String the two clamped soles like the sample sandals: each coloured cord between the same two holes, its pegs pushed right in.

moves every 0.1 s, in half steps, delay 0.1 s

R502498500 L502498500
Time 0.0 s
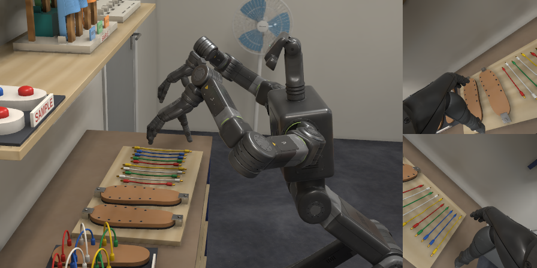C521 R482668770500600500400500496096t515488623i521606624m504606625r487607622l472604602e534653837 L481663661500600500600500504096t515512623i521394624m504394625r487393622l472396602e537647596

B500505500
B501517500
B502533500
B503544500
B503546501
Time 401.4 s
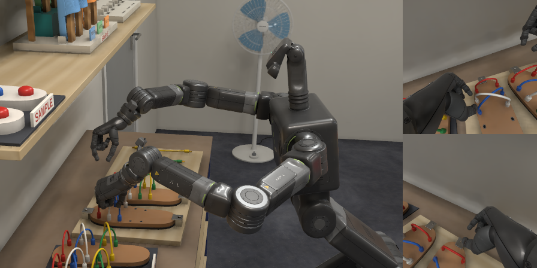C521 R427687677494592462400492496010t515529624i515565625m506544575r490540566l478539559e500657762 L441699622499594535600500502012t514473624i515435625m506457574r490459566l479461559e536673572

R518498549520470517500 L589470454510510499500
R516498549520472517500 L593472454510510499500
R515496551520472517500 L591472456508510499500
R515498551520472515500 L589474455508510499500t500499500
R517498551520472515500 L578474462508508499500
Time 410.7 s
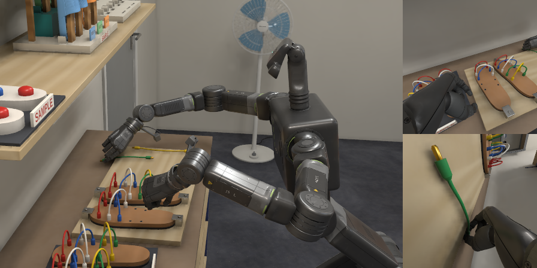C521 R418722749433574507489500401000t515537624i516558625m507544571r490540563l480539556e520676803 L476687604505588547599500489009t515470624i515435625m506457574r490459566l479461559e570669557

Rm500500497r500500497l500500498
Rm500500497r500500497l500500498
hold
R502496500500502500500m500500497r499501498l500501498
R506484501496506497500
R510468501491512495500
R512454500487516492500m500501498r500501499l500501499
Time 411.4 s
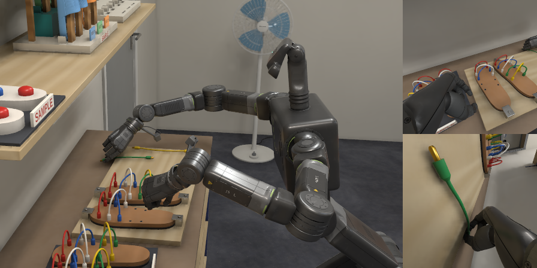C521 R418721749433574508487499401000t515537624i516558625m507544565r490541558l479540552e520675804 L476687604505588547599500489009t515470624i515435625m506457574r490459566l479461559e570669556

R514448498485520490500
R516440498484524488500
R521436497480526485500t503519493r500501499l500501499e509460511
R522436489480526485500e505460507
R523438481480526485500e505464505
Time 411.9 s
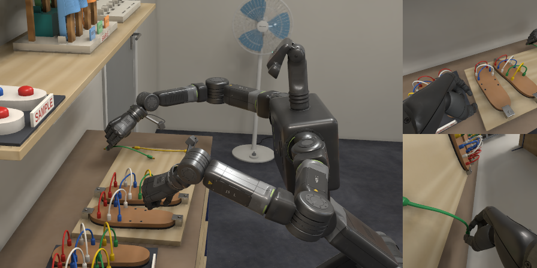C521 R422708749442581509468488406000t515537624i516558625m507545563r490542557l478541551e522668807 L476687604505588547599500489009t515470624i515435625m506457574r490459566l479461559e570669556

R524442471480526485500e502468500
R525444465480526485500e499470496
R528446457480526485500e497472494
R528448453478526485500e493470489
R529450451478528485500
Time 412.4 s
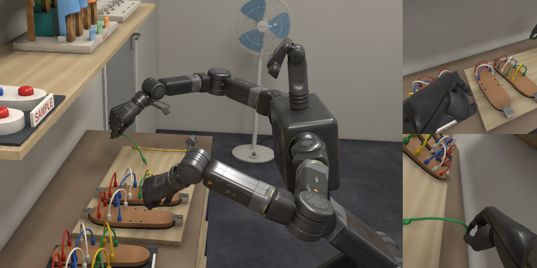C521 R428693741455589505446477419000t515537624i516558625m507545563r490542556l478542551e523659807 L476687604505588547599500489009t515470624i515435625m506457574r490459566l479461559e570669557

R529448451480528485500
R531452452480526485500
R529450451480526485500
R529450451480526485500
R529452449480526485500
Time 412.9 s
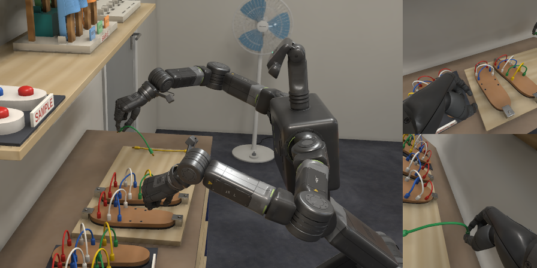C521 R436681727467594497425472440000t515537624i516558625m507545563r490542556l478542551e520652803 L476687603505588547599500489009t515470624i515435625m506457574r490459566l479461559e570669557

R528460443480526487500
R525466435480526487500e479470461
R522476426480526485500e473470448
R519482418480526485500e470478441
R517490407480526485500e465484431
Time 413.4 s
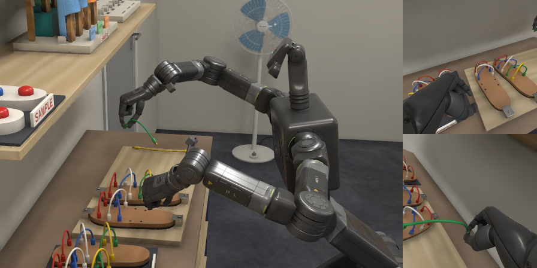C521 R442672710477596486410474465000t515537624i516558625m507545563r490542556l478542551e515645793 L476687603505588547599500489009t515470624i515435625m506457574r490459566l479461559e570669557

R515496403482524487500e466484423
R515498401482524487500e469484417
R515496401480524487500
R516496399480524487500
R516498399482524487500
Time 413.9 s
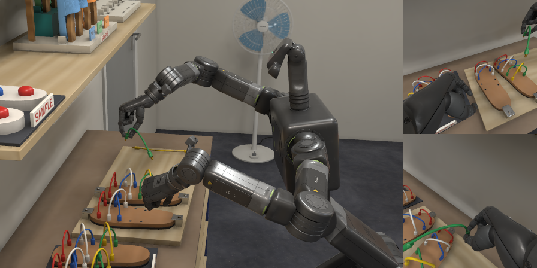C521 R446671684485595474402482490000t515537624i516558625m507545563r490542556l478542551e506641773 L476687603505588547599500489009t515470624i515435625m506457574r490459566l479461559e570669557

R516498399482526487500e485494399
R517500401480526487500e493492402
R517506407482522487500
R517516418483518490500
R517532434487514492500
